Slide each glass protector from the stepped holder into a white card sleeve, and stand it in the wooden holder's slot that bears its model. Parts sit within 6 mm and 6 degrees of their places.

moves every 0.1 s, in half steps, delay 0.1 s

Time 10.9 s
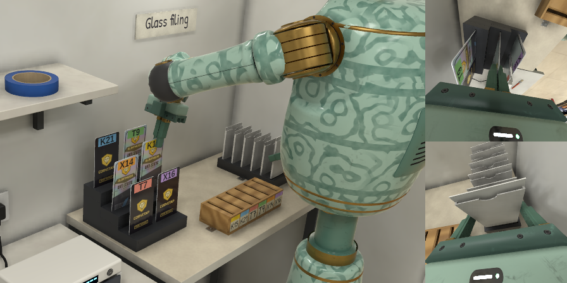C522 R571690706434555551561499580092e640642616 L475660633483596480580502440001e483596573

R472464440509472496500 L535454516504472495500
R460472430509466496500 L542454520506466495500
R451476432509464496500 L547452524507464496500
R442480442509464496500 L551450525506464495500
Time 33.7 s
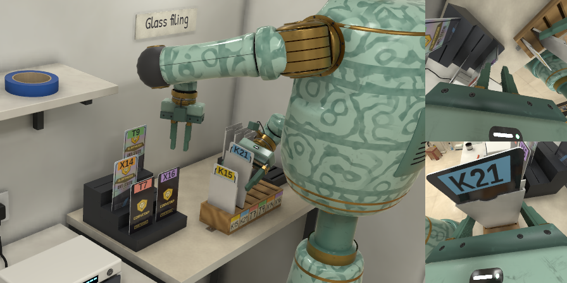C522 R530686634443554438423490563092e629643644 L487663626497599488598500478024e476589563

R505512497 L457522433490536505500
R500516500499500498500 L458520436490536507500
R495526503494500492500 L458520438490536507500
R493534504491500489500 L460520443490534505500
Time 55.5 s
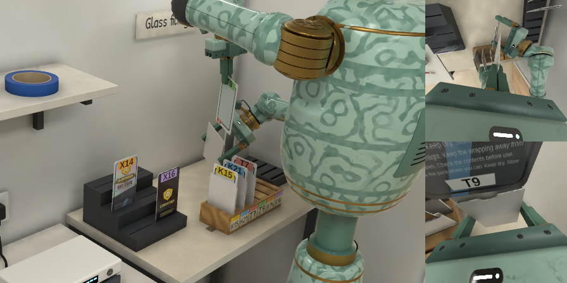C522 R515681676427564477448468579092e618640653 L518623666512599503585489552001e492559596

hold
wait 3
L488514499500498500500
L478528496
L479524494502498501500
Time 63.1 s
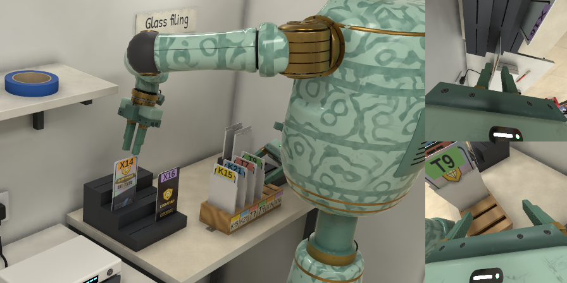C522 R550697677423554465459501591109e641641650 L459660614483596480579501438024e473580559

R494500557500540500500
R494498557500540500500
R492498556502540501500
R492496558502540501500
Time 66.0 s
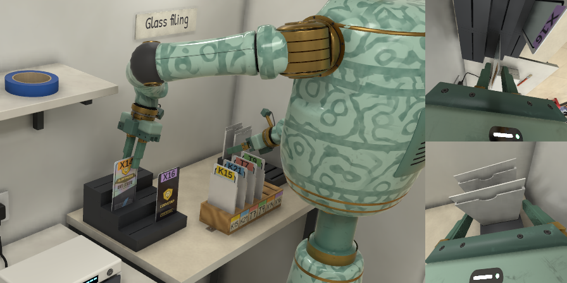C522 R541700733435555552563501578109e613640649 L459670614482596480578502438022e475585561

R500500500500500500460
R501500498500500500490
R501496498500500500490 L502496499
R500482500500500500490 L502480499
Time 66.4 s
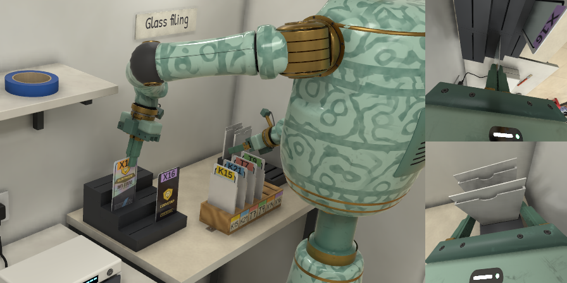C522 R540701732435555552563500578092e612640649 L459670614482596480578502438001e475585560

R500466500 L500462500
R501452498 L502450501501498498500
R498446493502496501500 L509446505501492498500
R490458478504486499500 L527448522503480497500
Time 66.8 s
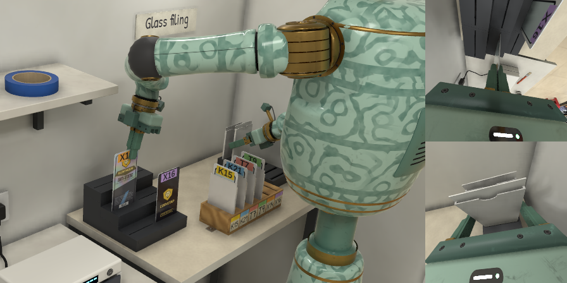C522 R540693732435555552563500578092e611641644 L459662614483596480579502439001e473580559

R478474460507476496500 L547452541505468497500
R472482452509468496500 L561456555506464495500
R470486446509464496500 L568458561507462496500
R469488441510464495500 L567458563507462496500
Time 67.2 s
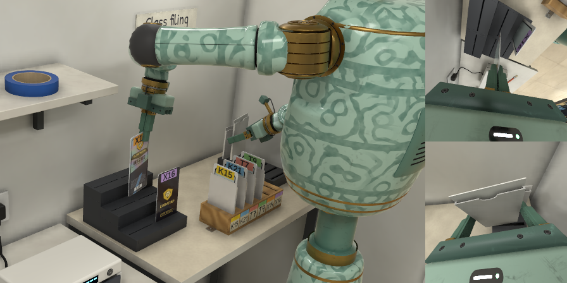C522 R536687724428554542547494588092e615642642 L470652624490598481591502459001e474574567

R470490439510464495500e527502508 L569456564506462493500
R470490439509464496500 L569452564508462494500
R474494440510464495500 L570448562508462494500
R475494441510464495500 L571448558507462496500
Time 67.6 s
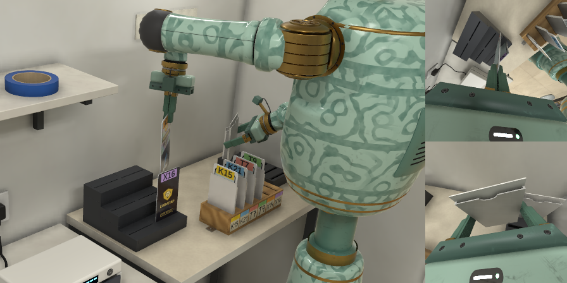C522 R529685711421555527522485596092e620642643 L484642637498599485599500487001e479568578

R475492441508464494500 L571446558507462496500
R475492441508464494500 L571444556508462494500
R477492443510464495500 L572442554508462494500
R477494443509464496500 L572446552508462494500
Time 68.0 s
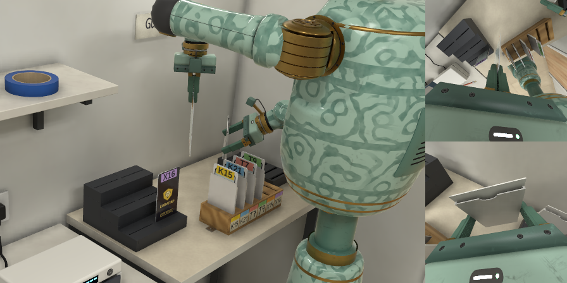C522 R524684698419557509495478597092e621642645 L500630650505600492599496516001e484560587

R477492443507464496500 L573452550508462494500e533462539
R479492444508464494500 L569464549507464496500
R479492444510464495500 L558480546507466496500
R480494446510464495500 L538500534506472495500
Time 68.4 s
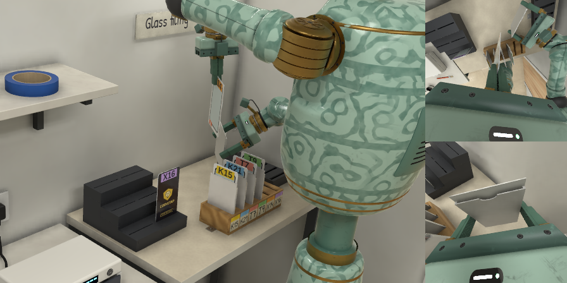C522 R519682686421560492469472591092e620641649 L515621661510600499590492542001e491554594

R481494451508466494500 L517514521505482497500
R486496463506474495500 L505514510502492499500
R492496477505484497500
R497496489
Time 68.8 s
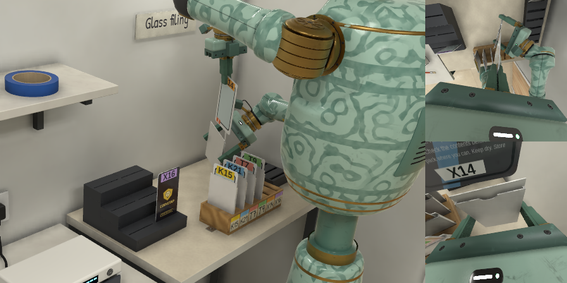C522 R515682677426564478449468580092e617640651 L518623666511599503585489552001e493555596

R499498496500498500500
hold
hold
hold
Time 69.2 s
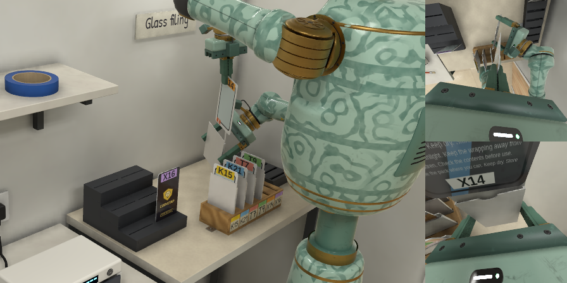C522 R515681676427564477448468579092e617640651 L518623666511599503585489552001e493555596

hold
L491512502
L481524501500498500500
L480522498
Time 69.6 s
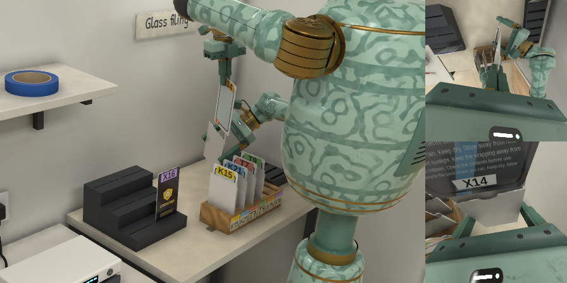C522 R515681676427564477448468579092e617640651 L516626666511599503585489552001e492557596

L485510496
L494508498
L498510501
L498508506
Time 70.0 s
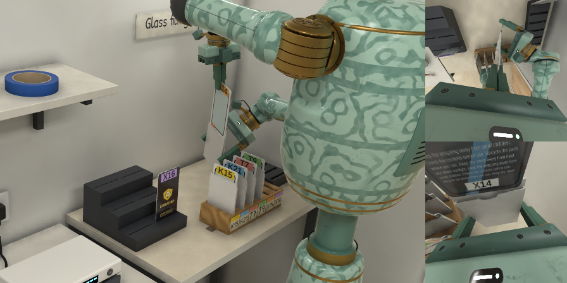C522 R515681676427564477448468579092e617640651 L514628666512599503584488552001e492559596

L496504507
L496506507
L498510506
L502518501505498504500
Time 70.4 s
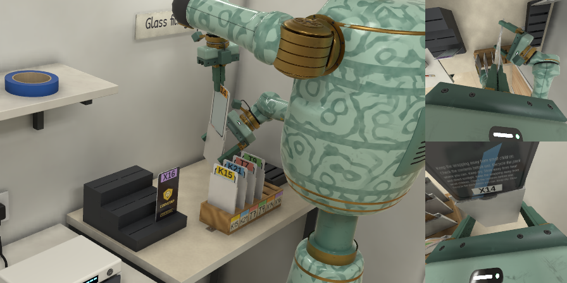C522 R515681676427564477448468579092e617640652 L514630667512599503584488552001e493561597

L503528497512498503500
L504544495515500504500
L504560499515500504500
L505574512
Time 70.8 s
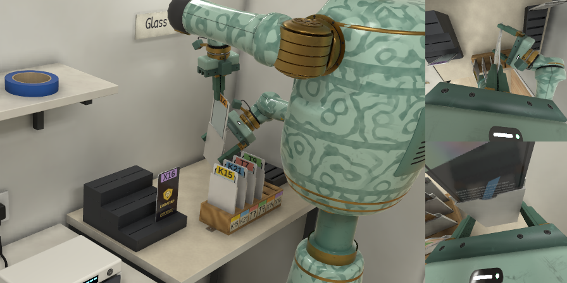C522 R515681676427564477448468579092e617640651 L514639667509599512585486551001e490566594

L503582526
L502578530
L501568525
L499546516502500501500
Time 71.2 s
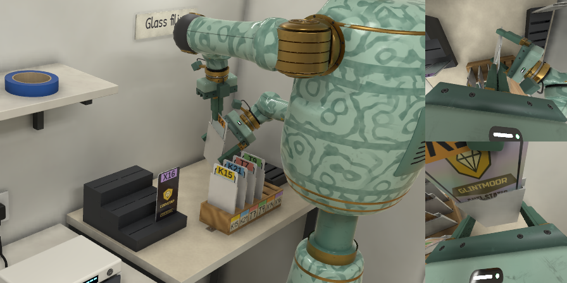C522 R515681676427564477448468579092e617640651 L514656673509599513585486551001e496578599

L499526510502500499523
L501510504
hold
hold
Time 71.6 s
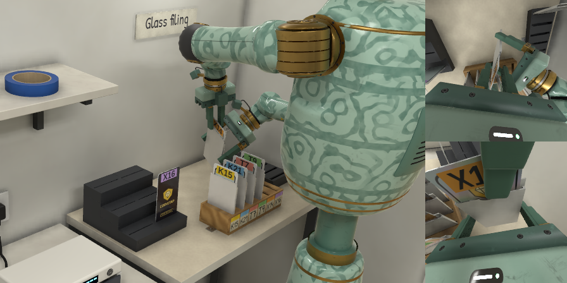C522 R515681676427564477448468579092e617640651 L514660674510599514585485551024e498581599

L501496498
L500482494e490480497
R504498501500498500500 L500464485
R517500505498496499500 L500446477
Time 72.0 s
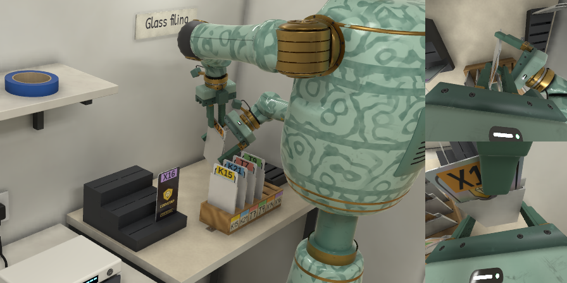C522 R515681676427564477447468579092e617640652 L514656672510599514585484551024e495577598

R535500510494492500500 L500440473498502501500
R564502508487484501500 L493466467495512503500
R591504503482478499500 L484500460493524504500
R600504479478474498500 L478522452491532504500
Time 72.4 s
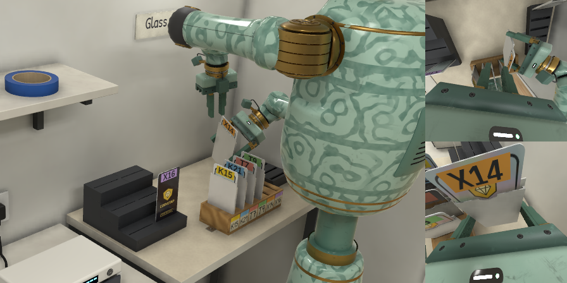C522 R528682678430562465439475575092e626639657 L513649666509599511589487544024e490572594

R595504451478472498500 L471528448490534505500
R584504426480474498500e557502489 L470528446490536505500
R570504416482478497500e548504478 L472528446488538505500
R549506431486484498500e535504481 L472528446488538505500
